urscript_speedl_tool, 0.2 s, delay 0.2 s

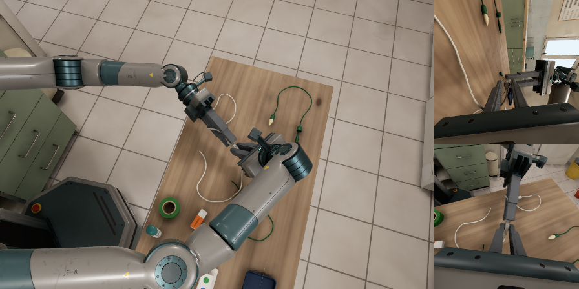R 59 846 333, -41 80 43, 73 1 68, 15. L 34 844 361, 65 28 -70, 32 -94 -9, 25. Camera 1742, 0 92 38, 100 0 0

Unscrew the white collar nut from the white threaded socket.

speedl(in_tool([0.000, 0.000, 0.000, 0.00, 0.00, 0.00]), a=5) # right
rq_move(255) # right
speedl(in_tool([-0.005, -0.001, -0.001, -0.01, 0.01, 1.97]), a=5) # left
rq_move(206) # left
